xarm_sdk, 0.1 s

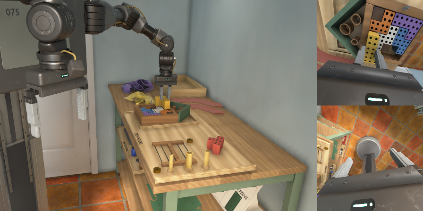R 366 -122 347, 0 0 -100, 0 -100 0, 110. L 80 760 128, 0 1 -100, -65 -76 -1, 28. Base. Camera 858 -491 593, -52 79 -33, 83 56 3
right.set_servo_cartesian([366.5, -122.2, 347.4, 180.0, 0.0, 0.0])
right.set_gripper_position(850)
left.set_servo_cartesian([79.7, 760.3, 128.5, -179.6, 0.2, -40.5])
left.set_gripper_position(216)
base.move(0.0, 0.0, 0.0)

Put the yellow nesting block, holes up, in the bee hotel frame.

right.set_servo_cartesian([366.6, -122.1, 347.4, 180.0, 0.0, 0.0])
left.set_servo_cartesian([79.8, 760.5, 124.2, -179.6, 0.2, -40.4])
left.set_gripper_position(0)
base.move(-0.2, 0.0, 0.0)
